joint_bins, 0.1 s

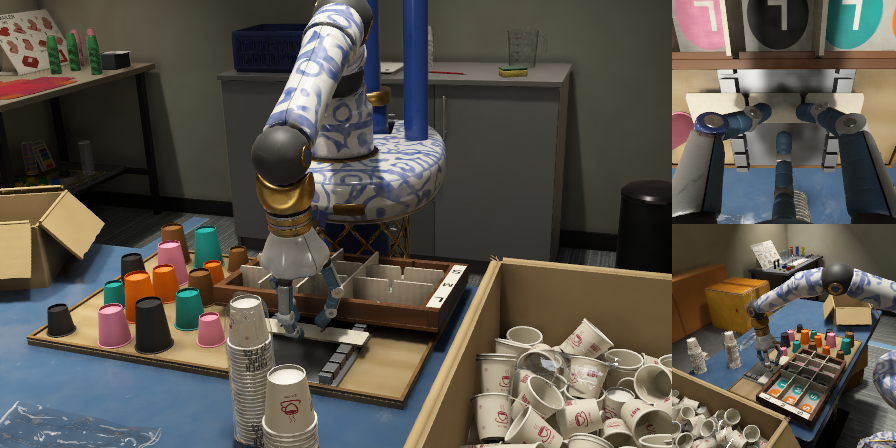R joints -13 63 -24 61 25 68 -58, 628 24 51, -14 3 -99, 67 74 -8, 30, tips 0 -23 147, 19 11 147, -19 11 147. Torso joints 501. Base. Camera 1575 227 546, -93 -15 -34, -14 99 -4

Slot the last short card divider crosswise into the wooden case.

129 128 129 128 128 129 127 102 128 126 128 129 128 128 127 129 128 128 128 128 128
